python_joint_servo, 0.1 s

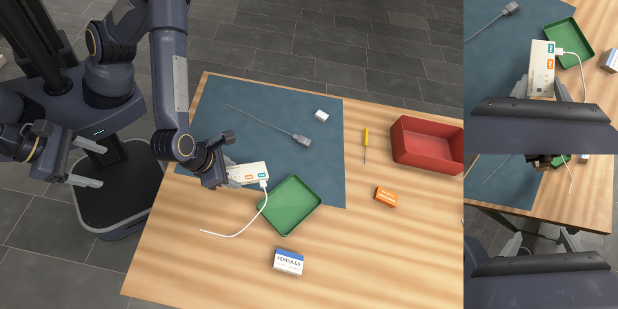R joints -55 27 -35 119 65 30 80, 405 54 150, 24 64 -73, 93 -37 -2, 80. L joints 7 39 11 95 104 -66 119, 539 344 81, 18 58 -79, 95 -30 0, 52. Torso joints 518. Camera 800 150 708, -43 30 -85, 48 87 6
right.servo_j([-0.961, 0.477, -0.610, 2.083, 1.126, 0.531, 1.399])
right.gripper.move(0.080)
left.servo_j([0.126, 0.675, 0.201, 1.653, 1.809, -1.148, 2.076])
left.gripper.move(0.052)
torso.move(0.518)

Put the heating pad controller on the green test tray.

right.servo_j([-0.961, 0.476, -0.610, 2.084, 1.126, 0.531, 1.399])
left.servo_j([0.096, 0.785, 0.204, 1.400, 1.860, -1.234, 1.973])
left.gripper.move(0.042)
